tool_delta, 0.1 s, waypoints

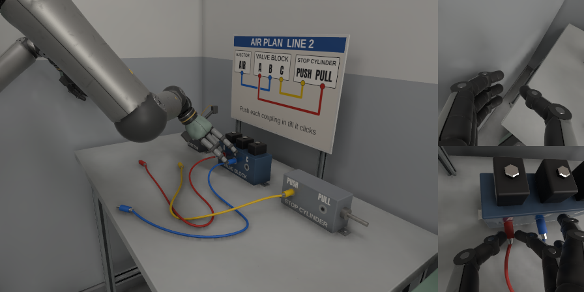R 0 364 947, 59 80 15, 49 -20 -85, 11, tips 0 -15 143, 23 78 145, 0 13 146, -23 78 145. L -508 219 1184, 25 77 59, 92 1 -39, 24, tips 0 22 145, 23 -20 147, 0 -20 147, -23 -20 147. Base. Camera 431, 1 34 94, 100 -2 0

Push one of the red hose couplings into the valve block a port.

R497503478500500499509t500494501i500508496m500506500r500507496 L500500500500500500501t500500500i500500500m500500500r500500500 B500500500
